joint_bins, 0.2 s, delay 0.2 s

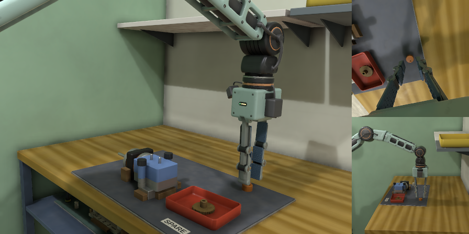R joints -11 51 -15 64 12 67 88, 659 31 50, -1 -1 -100, 100 -2 -1, 34. Torso joints 301. Base. Camera 95 -313 288, 68 71 -19, 72 -69 3

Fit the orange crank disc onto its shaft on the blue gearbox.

128 130 128 129 128 126 128 62 128 128 128 128
